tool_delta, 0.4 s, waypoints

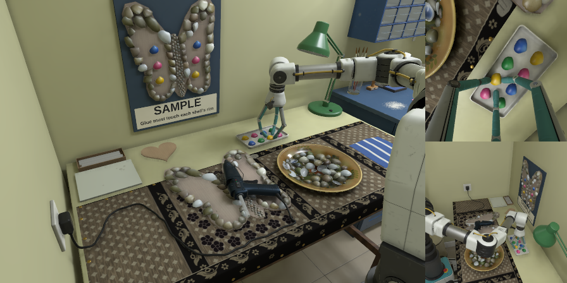R 253 630 1094, 0 100 0, -56 0 83, 29, tips 0 -21 200, 18 11 199, -18 10 199. Base. Camera 645, 0 52 85, 100 0 0

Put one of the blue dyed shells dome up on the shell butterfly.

R499497500501500507496t500500500i499500499m502499500 B500500500
